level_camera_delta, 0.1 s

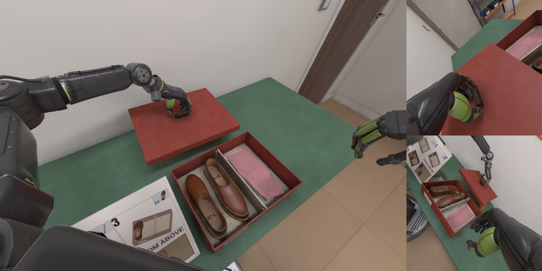R 379 309 202, 0 100 0, -83 1 56, 26, tips 15 26 124, 21 67 125, 4 67 125, -13 68 121, -28 70 109. L -94 450 505, 3 100 1, -88 3 -47, 34, tips 15 -23 124, 22 -81 126, 4 -63 122, -13 -67 121, -28 -69 109. Base. Head 14 49. Camera 620, 0 76 65, 100 0 0

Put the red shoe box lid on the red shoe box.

R500500500500500500501t500500500i500500500l500500500 L552498499501500500486t505472491i498532493m500499501r500500500l500500500 B500500500
